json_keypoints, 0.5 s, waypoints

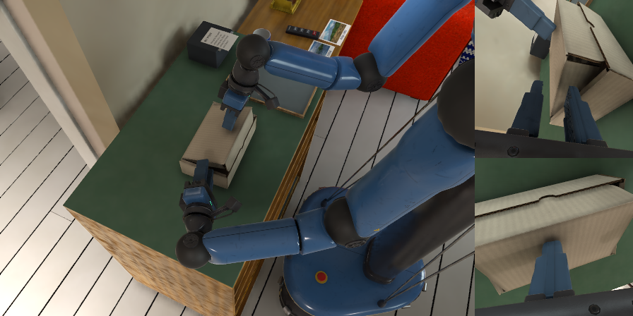R 492 57 118, 18 25 -95, 0 97 26, 0. L 499 199 104, 31 -93 -21, -32 11 -94, 28. Base. Camera 261 594 903, 19 -49 -85, -93 -36 0
{"right": {"points": [470.0, 26.6, 231.6, 491.7, 47.5, 115.0, 491.6, 66.8, 120.2]}, "left": {"points": [461.7, 310.0, 129.5, 490.9, 201.1, 82.0, 506.1, 196.0, 126.9]}, "base": [0.0, 0.0, 0.000]}

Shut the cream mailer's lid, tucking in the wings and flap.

{"right": {"points": [461.9, 26.5, 192.3, 483.5, 47.3, 75.7, 483.5, 66.7, 80.9]}, "left": {"points": [515.8, 296.2, 218.9, 525.6, 227.2, 118.4, 545.5, 198.8, 151.1]}, "base": [-0.1, -0.1, 0.000]}
